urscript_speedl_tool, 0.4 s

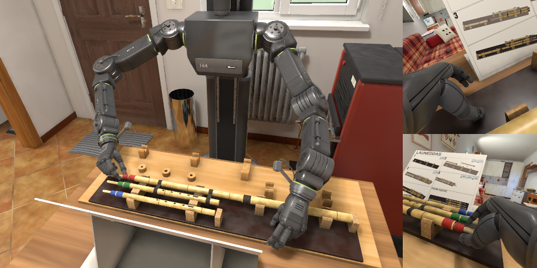R -281 574 606, 52 71 -48, -25 -41 -88, 12, tips 12 22 104, 13 56 105, 5 37 57, -8 34 52, -18 34 46. L 157 596 399, -39 92 0, 27 12 96, 51, tips 13 -7 104, 20 -71 105, 5 -71 105, -8 -34 55, -18 -33 50. Base. Camera 632, -3 57 82, 100 4 0

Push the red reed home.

speedl(in_tool([-0.088, -0.005, -0.069, 0.00, 0.00, 0.00]), a=5) # right
rq_move(216) # right
set_thumb([0.000, 0.000, 0.000]) # right
set_index([0.000, 0.000, 0.000]) # right
set_middle([0.000, 0.000, 0.007]) # right
set_ring([0.000, -0.001, 0.007]) # right
set_little([-0.002, -0.001, 0.003]) # right
speedl(in_tool([0.000, 0.000, 0.000, 0.00, 0.00, 0.00]), a=5) # left
rq_move(84) # left
set_thumb([0.000, 0.000, 0.000]) # left
set_index([0.000, 0.000, 0.000]) # left
set_middle([0.000, 0.000, 0.000]) # left
set_ring([0.000, 0.000, 0.000]) # left
set_little([0.000, 0.000, 0.000]) # left
set_base([0.000, 0.000, 0.000])
